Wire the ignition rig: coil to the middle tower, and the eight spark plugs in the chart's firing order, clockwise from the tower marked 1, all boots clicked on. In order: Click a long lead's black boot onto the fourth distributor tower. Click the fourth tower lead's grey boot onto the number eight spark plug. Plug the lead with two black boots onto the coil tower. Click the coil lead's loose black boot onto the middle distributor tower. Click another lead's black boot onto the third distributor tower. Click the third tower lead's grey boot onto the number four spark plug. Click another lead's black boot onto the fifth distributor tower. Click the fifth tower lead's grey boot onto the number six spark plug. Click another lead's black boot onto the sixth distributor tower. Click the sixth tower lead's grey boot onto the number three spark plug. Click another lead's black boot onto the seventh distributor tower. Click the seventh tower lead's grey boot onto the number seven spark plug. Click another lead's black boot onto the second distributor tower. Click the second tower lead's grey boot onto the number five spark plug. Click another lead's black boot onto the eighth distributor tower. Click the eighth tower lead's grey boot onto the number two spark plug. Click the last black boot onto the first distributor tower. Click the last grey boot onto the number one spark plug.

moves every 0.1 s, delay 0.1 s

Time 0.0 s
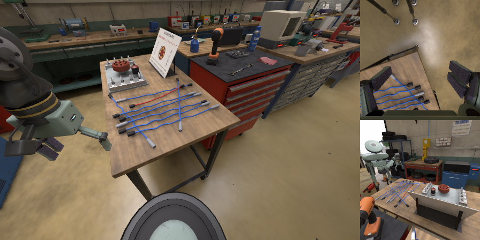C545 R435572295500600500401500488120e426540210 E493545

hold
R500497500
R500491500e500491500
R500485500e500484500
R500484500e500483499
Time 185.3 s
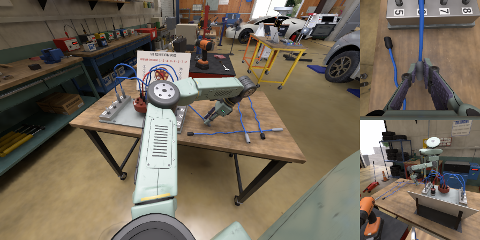C541 R538609378451587511522500597016e487549331 E471541

R496480501
R495474502
R496478501
R497485501
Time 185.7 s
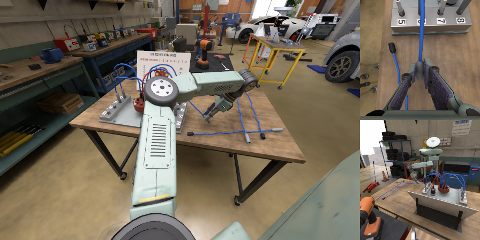C541 R536601378452587511523500597016e486545329 E471541

R498493501
hold
hold
R500500500
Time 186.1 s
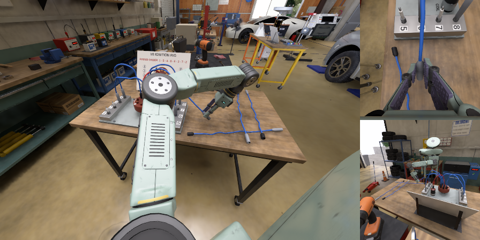C541 R535598378451587511522500597016e486543328 E471541

R500499500501501500500
R499497502501505499500
R497493504502509498500
R494486507503517499500
R491478511504524500500
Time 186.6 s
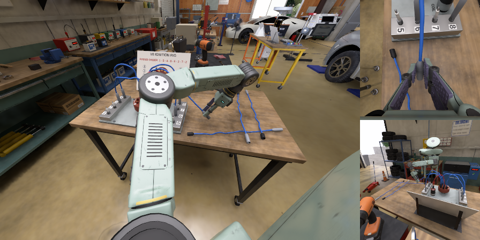C541 R535596379453587516530498595016e483541327 E471541

R486471515506528503500
R481466519509528508500e469491488
R473467522513524515500e470500492
R465473523517519519500e470501491
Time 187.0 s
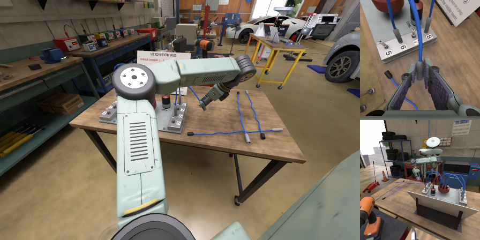C541 R529584386460582542565493576016e471535322 E471541

R457480524521513522500e469504491
R454488523524508522500e470509492
R456499521523504520500e472513494
R462509517520502516500e480511496
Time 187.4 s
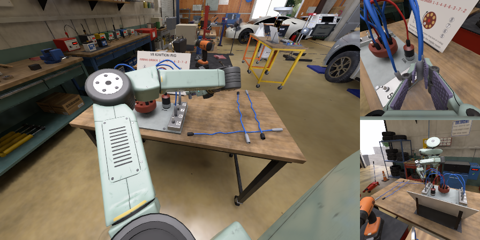C541 R511575396451550571581497558016e457537318 E471541

R474516510514501510500
R486519505508500506500
R494516502
R498511501
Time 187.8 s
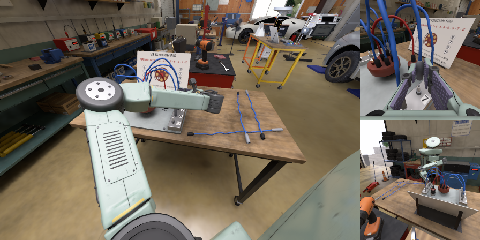C541 R499580401446524580583499556016e452542317 E471541

R500505500
hold
hold
R500504500
